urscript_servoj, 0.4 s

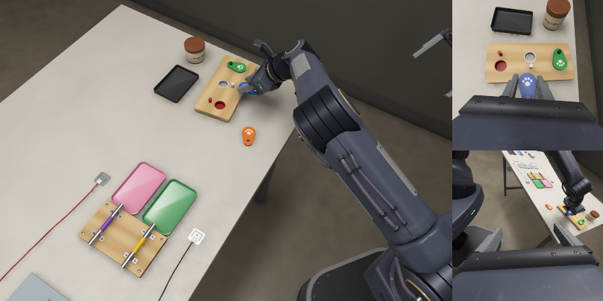R joints 0 27 -1 96 41 71 44, 457 -67 244, -9 85 -53, 91 28 29, 110. L joints 13 61 24 65 89 -55 87, 718 295 64, 48 41 -78, 64 -77 0, 39. Torso joints 488. Camera 77 617 851, 48 -20 -85, -35 -94 2
servoj([0.0033, 0.4644, -0.0242, 1.6729, 0.7145, 1.2388, 0.7761]) # right
rq_move(0) # right
servoj([0.2200, 1.0662, 0.4272, 1.1358, 1.5580, -0.9557, 1.5128]) # left
rq_move(165) # left
set_torso([0.488])

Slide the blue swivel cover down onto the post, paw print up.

servoj([0.2273, 1.0799, 0.4280, 1.1125, 1.5545, -0.9356, 1.4891]) # left
rq_move(188) # left
